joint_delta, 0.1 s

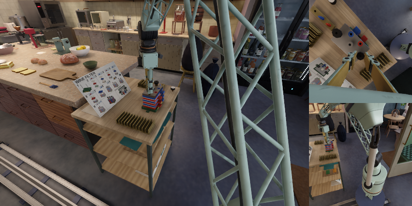R joints -1 29 97 0 54 -87, 792 6 1023, 1 -1 -100, -100 3 -1, 32. Torso joints 21. Base. Head -16 37. Camera 63 185 1465, 77 -23 -60, -28 -96 0

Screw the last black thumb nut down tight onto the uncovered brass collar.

R501500499504499692492 B500500500 E501500
